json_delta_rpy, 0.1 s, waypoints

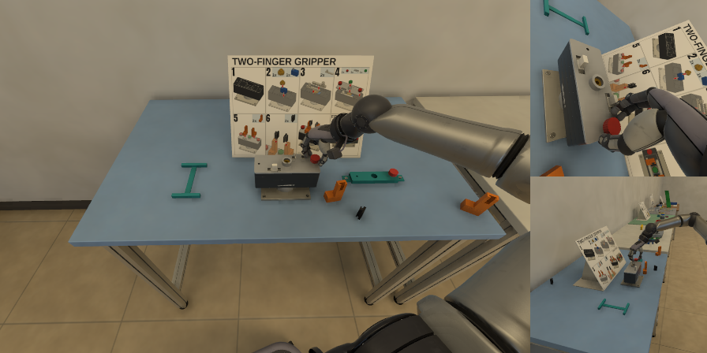R 491 -300 113, -1 0 -100, 95 31 -1, 31, tips 12 18 104, 20 61 105, 5 62 105, -9 33 55. Base. Head -20 49. Camera 123 -30 539, 62 -22 -75, -34 -94 0

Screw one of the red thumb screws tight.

{"arm": {"position": {"x": -0.6, "y": -1.6, "z": 0.3}, "rotation": {"roll": -0.2, "pitch": -0.3, "yaw": 45.1}, "thumb": {"thumb_x": -0.8, "thumb_y": -0.6, "thumb_z": 0.0}, "index": {"index_x": 0.0, "index_y": -0.1, "index_z": 0.0}, "middle": {"middle_x": 0.0, "middle_y": -0.2, "middle_z": -0.1}, "ring": {"ring_x": 0.0, "ring_y": 0.8, "ring_z": -1.0}}, "base": {"forward": 0.1, "left": 0.1, "turn_left": 0.0}, "head": {"pan": 0.4, "tilt": -0.2}}
